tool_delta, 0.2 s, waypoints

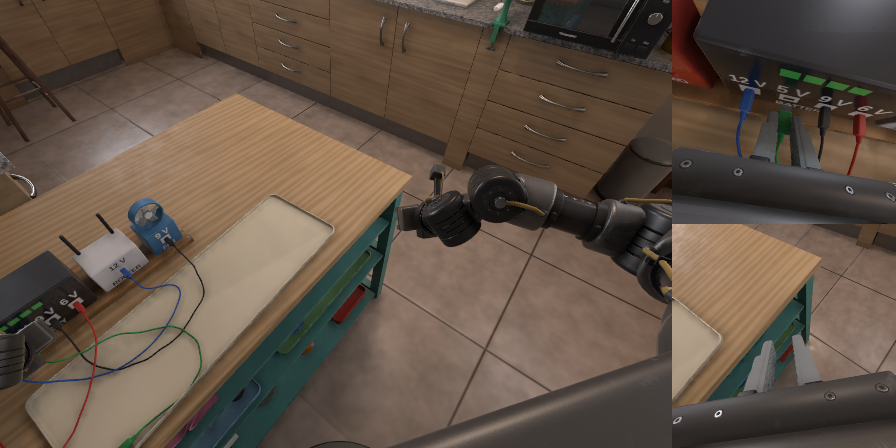R 169 569 511, -13 71 70, 98 0 18, 22. L -598 650 232, -50 78 39, 61 -1 79, 16. Camera 712, 0 77 64, 100 0 0

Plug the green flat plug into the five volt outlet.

R500500500 L504501502500500500484
